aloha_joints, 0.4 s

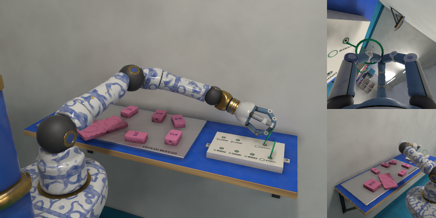R joints 8 72 -59 66 -25 30 95, 518 -579 91, -10 -94 -32, -2 -32 95, 2, tips 0 -10 133, 7 5 133, -7 5 133. Torso joints 424. Base. Camera -530 -577 584, 85 35 -40, 38 -92 0
[0.135, 1.257, -1.036, 1.159, -0.443, 0.530, 1.652, 0.02, 0.000, -0.010, 0.133, 0.007, 0.005, 0.133, -0.007, 0.005, 0.133, 0.424, 0.000, 0.000, 0.000]

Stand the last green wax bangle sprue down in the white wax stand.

[0.139, 1.266, -1.036, 1.154, -0.441, 0.526, 1.657, 0.00, 0.000, -0.005, 0.130, 0.005, 0.001, 0.130, -0.005, 0.001, 0.130, 0.424, 0.000, 0.000, 0.000]
